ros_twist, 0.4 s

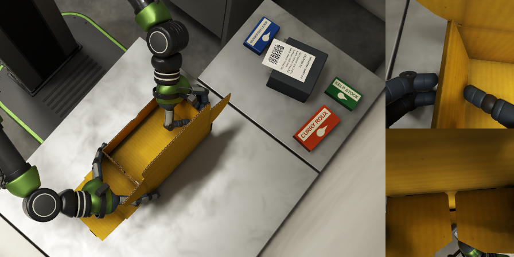R 519 -129 808, 0 83 -56, -100 0 0, 126, tips 0 -85 139, 12 85 140, -12 88 137. L 548 80 803, 60 5 -80, 1 -100 -5, 28, tips 0 24 127, 12 -21 129, -12 -21 129. Base. Camera 764 -189 2030, -16 19 -97, 76 65 1

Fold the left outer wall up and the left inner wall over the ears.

right_twist: {linear: {x: 0.000, y: 0.000, z: 0.000}, angular: {x: 0.00, y: 0.00, z: 0.00}}
right_gripper: {position: 0.126}
right_thumb: {thumb_x: 0.000, thumb_y: 0.000, thumb_z: 0.000}
right_index: {index_x: 0.000, index_y: 0.000, index_z: 0.000}
right_middle: {middle_x: 0.000, middle_y: 0.000, middle_z: 0.000}
left_twist: {linear: {x: 0.000, y: 0.007, z: 0.000}, angular: {x: 0.00, y: 0.00, z: 0.00}}
left_gripper: {position: 0.006}
left_thumb: {thumb_x: 0.000, thumb_y: -0.012, thumb_z: -0.004}
left_index: {index_x: 0.000, index_y: 0.012, index_z: -0.002}
left_middle: {middle_x: 0.000, middle_y: 0.011, middle_z: -0.002}
cmd_vel: {linear: {x: 0.000, y: 0.000}, angular: {z: 0.000}}
